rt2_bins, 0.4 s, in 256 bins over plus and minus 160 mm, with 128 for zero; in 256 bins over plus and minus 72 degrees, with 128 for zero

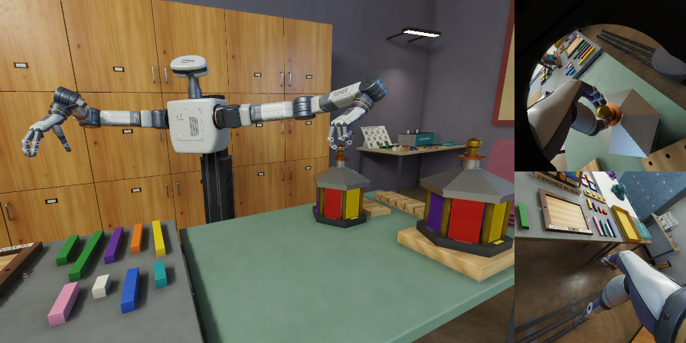R 601 -270 283, 0 0 -100, 100 0 0, 96, tips 15 -12 123, 21 106 124, 4 106 125, -13 107 122, -28 104 102. L 260 731 263, 0 0 -100, -56 83 -1, 26, tips 16 -26 124, 24 -66 126, 6 -66 126, -10 -43 56, -22 -42 51. Base. Camera 1164 759 368, -91 -35 -21, -35 94 -4

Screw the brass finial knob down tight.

0 128 128 128 128 128 128 0 128 128 128 128 128 128 128 128 128 128 128 128 128 128 128 128 128 128 128 128 128 157 127 131 128 128 124 128 128 123 128 129 130 133 128 129 131 128 128 128
